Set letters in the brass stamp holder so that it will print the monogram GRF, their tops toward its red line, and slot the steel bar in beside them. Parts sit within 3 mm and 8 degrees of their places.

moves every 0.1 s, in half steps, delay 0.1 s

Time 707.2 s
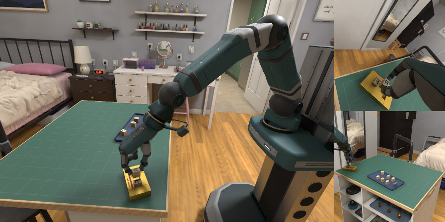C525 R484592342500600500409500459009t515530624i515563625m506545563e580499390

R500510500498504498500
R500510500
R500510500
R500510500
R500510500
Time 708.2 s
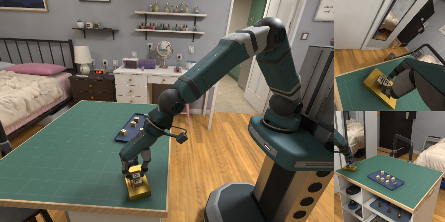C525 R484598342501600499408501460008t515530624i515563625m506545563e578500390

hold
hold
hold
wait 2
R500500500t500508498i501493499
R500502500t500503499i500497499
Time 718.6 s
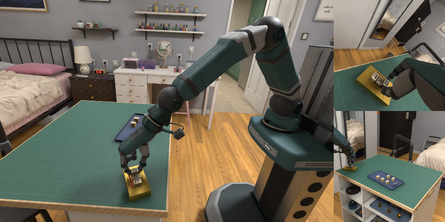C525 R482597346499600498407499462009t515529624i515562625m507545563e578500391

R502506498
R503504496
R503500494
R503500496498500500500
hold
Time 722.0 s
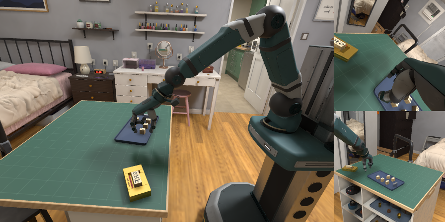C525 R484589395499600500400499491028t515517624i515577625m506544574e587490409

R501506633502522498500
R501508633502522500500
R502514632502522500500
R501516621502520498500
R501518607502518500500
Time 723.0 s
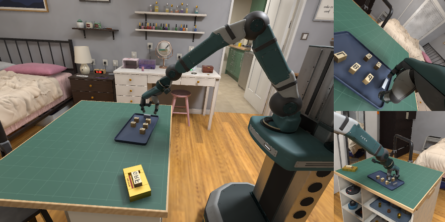C525 R484595448501600502403500522028t515517624i515577625m506544574e584493425

hold
hold
hold
R489510505
R479522507
R483528506
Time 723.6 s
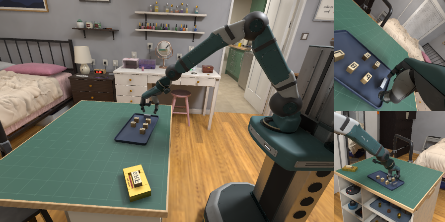C525 R484596449501600503403500523028t515517624i515577625m506544574e583494426

R494524501
R500512500
R500504500
hold
hold
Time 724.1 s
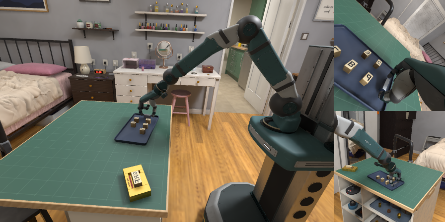C525 R481601450501600503403500523028t515517624i515577625m506544574e579497427

hold
Rt500505500i500495500
R500502500
Ri500495500
R500498500t500504500i500495500
R500482500i500495500
R498464498t500504500i500497500
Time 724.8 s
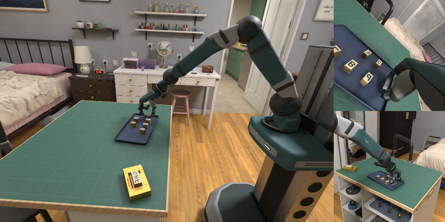C525 R481601450501600503403500523020t515522624i515571626m506544574e579497427

R500448486500498500500t500502499i500497499
R501442466500494500500t500507499i500492498m500500497
R500460431500488500500t500503500i500495500m500500501
R500486399500482500500m500500501
R500500385500480500500t500502501i500498501
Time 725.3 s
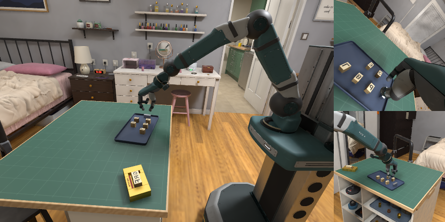C525 R481589439500600503401500516011t515528624i515564625m506543573e585492423

R501502379498478500500t500503500i500496500
R499500379498478500500t500504500i501495500
R499500379498478500500t500505500i501495500
R499500377498478500500i501495500
R502500375498478500500t500504500i500495500
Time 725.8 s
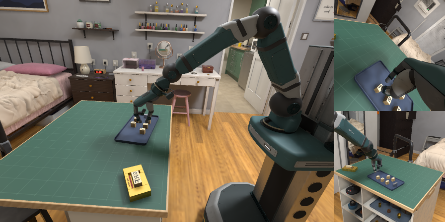C525 R481589411500600502400500497005t515531624i516559626m506544574e586491414

R501500377498478500500t500504500i500495500
R501500377498478500500t499505500i500495500
R501500379498480500500i500496500
R501502381498480500500t500505500
R501504391498482500500t500505500
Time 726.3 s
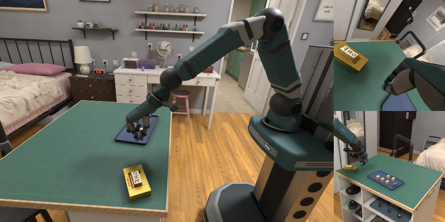C525 R481589378500600502403500477000t515538624i516552626m506544574e584493404

R502506401498484500500t500503500i500498500
R502508413500486502500t500505498i501494498m500500499
R502512428500488502500m500500497
R502510446500492500500i501496499
R501506462500494500500t500504499i500499500
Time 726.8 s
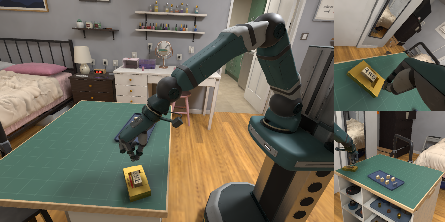C525 R481592352499600502408500462000t515539625i517549625m506544573e580497395

R501502480
Rt501506499i501497499
Rm500500498
Ri501497499
Rt500502499i499500500m500500499
Ri499501500m500500502
Rt500503499m500500503
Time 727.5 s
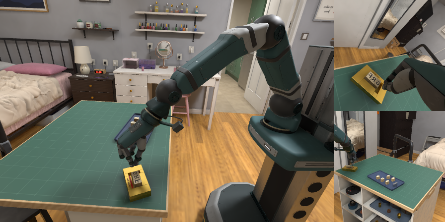C525 R481592348499600501408500460000t515539625i517550625m506544570e579499393

Rt501506498i501497499m500500501
Rt501504499i501499500
Rt500503499i500501500
Rt500503499i500500499m500500501
Rt500505498i500497499m500500499
Rt500503499i500501500
Ri500501500m500499500
Rm500500501
hold
hold
hold
hold
hold
hold
hold
Rt500503499i500502500
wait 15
Ri500502500
hold
hold
hold
hold
hold
hold
hold
hold
hold
hold
hold
hold
hold
Ri500502500
Rt500502498
hold
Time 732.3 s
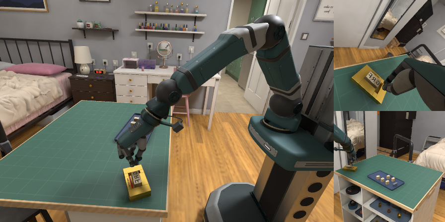C525 R481592348499600501408500460000t514538625i518550625m506544572e579499393

Rt500503499
R500498500t501505499i501501500m500500499
R500484500t501500500i500506501
R500468502t500488500i498518502m500500501
R503460525500504500500t500478500i498526502m500500503
R502460555500510500500t500478500i498525500
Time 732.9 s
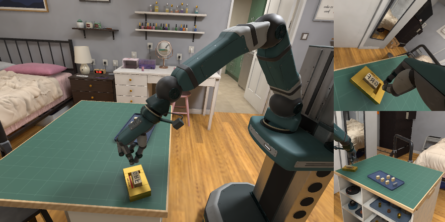C525 R481589349499600501408500460000t515536624i518554626m506544571e580498393

R504478587500514500500t500486500
R502498611500518500500t500495500i499507499
R501510623500520500500i499501499
R502512626502522500500t500501500
R504514626502522498500
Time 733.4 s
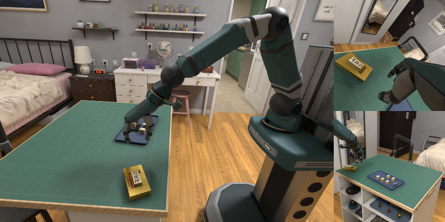C525 R482584373499600501404499474031t515515624i516578626m506544574e586492402

R502514628502522498500
R502514628502522500500
R502512628502524500500t500501500i500499500
R504514628502524500500
R502516628502522500500
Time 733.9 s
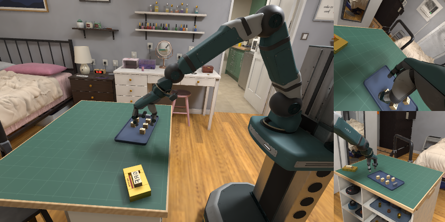C525 R483588406500600502400500495029t515516624i515577626m506544574e588490412

R502518628502522500500
R504518626500522500500
R504518614500520500500
R502518597500518500500
R502514571502512500500
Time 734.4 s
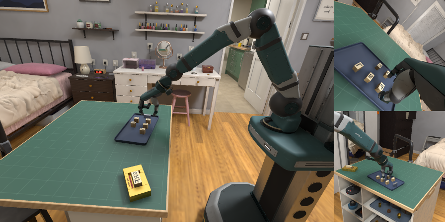C525 R484593438500600502401500516028t515517624i515576626m506544574e585492422

R503508547502506500500
R502502527500504500500
R500500512500502500500
hold
hold
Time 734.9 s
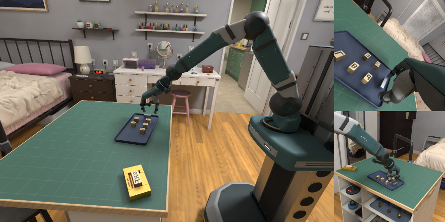C525 R485595449501600503403500523028t515517624i515576626m506544574e584493426

hold
R489512505
R479522507
R483528506
R494524501
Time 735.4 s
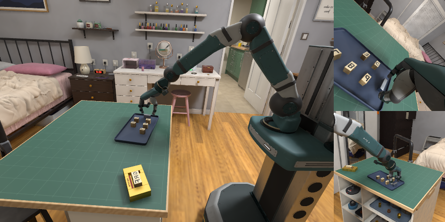C525 R482598450501600503403500523028t515517624i515576626m506544574e581495426

R500514500
hold
hold
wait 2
Rt500505500i500494500
R498502498
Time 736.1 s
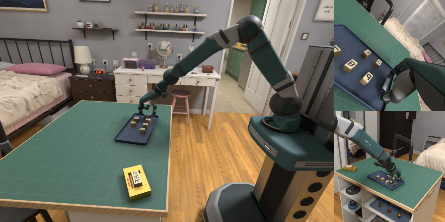C525 R482601450500600503403500523028t515517624i515576626m506544574e579497427

Ri500494500
Rt500504500i500494500
Ri500494500
Rt500499500i500498499
Rt500503499i500495498m500500499
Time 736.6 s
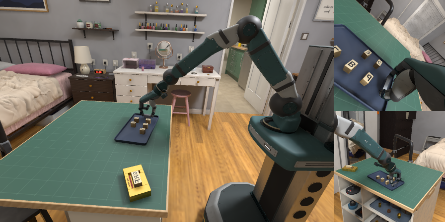C525 R481601450500600503403500523020t515522624i515570626m506544574e579497427

Rt501508499i501491498m500500497
R500496500
R500482500i501493499m500500497
R500464498m500500497
R500448486500498500500m500500497
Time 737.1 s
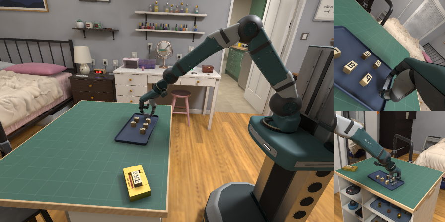C525 R481599450501600503403500523019t515522625i515568626m506544571e580496427

R501442466500494500500m500500497
R500462429500486500500
R500486397500482500500m500500497
R500498385500480500500
R501500381500478500500
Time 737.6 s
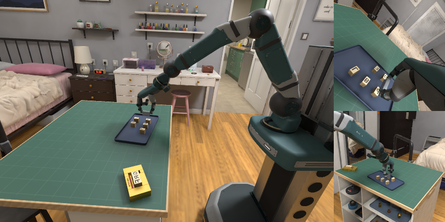C525 R482589433500600503401500512019t515522625i515568626m506544567e585492421

R499500379498478500500m500500497
R499500377498478500500
R499500377498478500500
R501500377498478500500t500508498m500501499
R501500377498478500500
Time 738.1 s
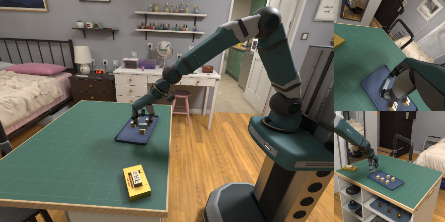C525 R481589401500600502400500491019t515522625i515568626m507544563e586491412

R501500377498478500500
R501500379498480500500
R501502381498480500500
R502504389498482502500
R502506401498484500500
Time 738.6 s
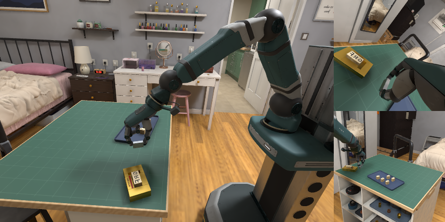C525 R481590369499600502404500471020t515522624i515568626m506545563e583494401

R502508413500486500500
R502512428500488500500
R502508446498492502500
R503506464498494502500
R503502482
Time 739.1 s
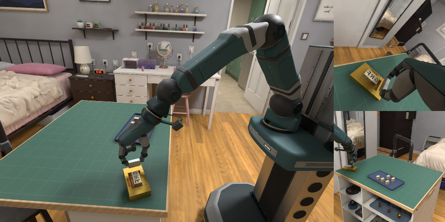C525 R481592350499600501408500461020t515522624i515568626m506545563e579498394

R501500492
hold
hold
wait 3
R500502500
R500506500
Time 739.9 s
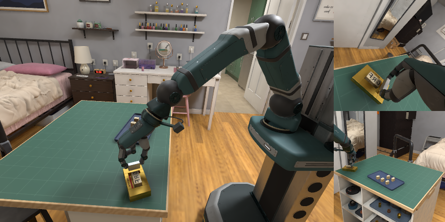C525 R482592348499600501408499460020t515522624i515568626m506545563e579498393

R500510500498502498500
R500510500
R500510500
R500510500
R500510500
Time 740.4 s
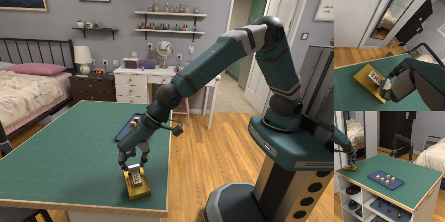C525 R482595348500600500408500461020t515522624i515568626m506545563e578499392

R500510500
R500510500
R500510500
R502508500
hold
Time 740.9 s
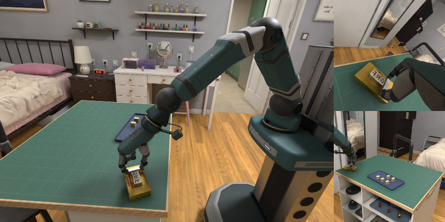C525 R482598348500600500408500461020t515522624i515568626m506545563e577500392

hold
R500500500
hold
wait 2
Rt500504499i500496499
R500500500t500501500i500499500
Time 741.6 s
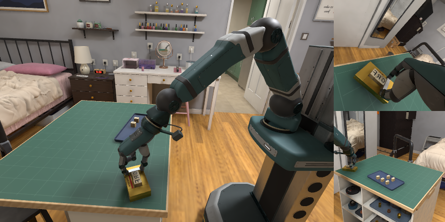C525 R482599348500600500408500461020t515522624i515569626m506545563e577501392

R500502500t500498500i500502500
Rt500496500i500504500
Rt500491500i500511500m500499502
Ri500512500m500499506
Rt500496500i500511499m500498507
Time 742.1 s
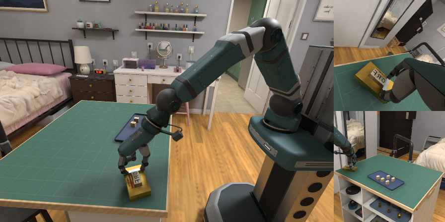C525 R482599348500600500408500461024t515519624i515571626m506545563e577501391

Ri500503499m500499507
Ri500498500m500500506
hold
R500490502
R500474502
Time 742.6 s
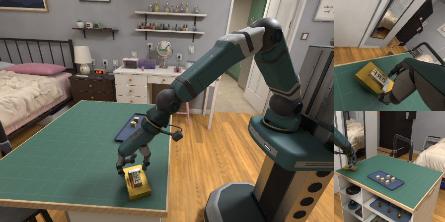C525 R482599348500600500408500461033t515514624i515580625m506543573e577501391

R504456501500500502500
R512440500497500504500
R533432497497498510500
R561440495493494519500m500500501
R576450495490492525500
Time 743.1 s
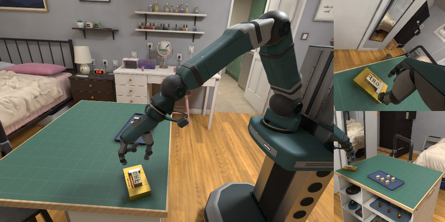C525 R483588348497600499408497461033t515514624i515579625m506543574e584494394

R574462494489494523500
R557474496492494517500
R539484495494496511500
R523492497497498506500
R508496497
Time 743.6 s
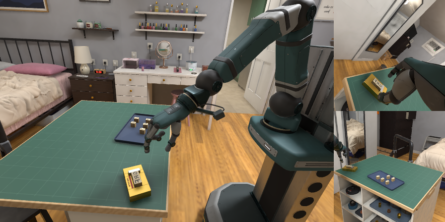C525 R501576346477597490413475457033t515514624i515579625m506543575e602484400

R502500498500500500500
hold
hold
hold
hold
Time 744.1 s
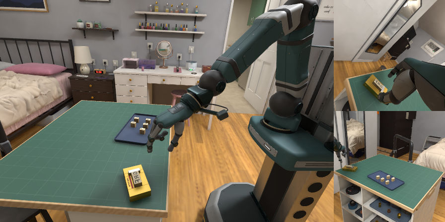C525 R502576346476596489414474456033t515514624i515579625m506543575e603484400

hold
hold
hold
hold
hold
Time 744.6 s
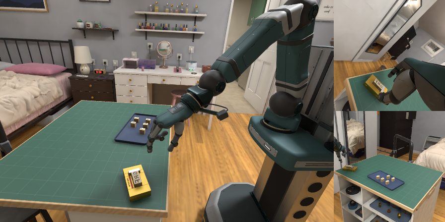C525 R502576346476597489414474456033t515514624i515579625m506543575e603484400

done
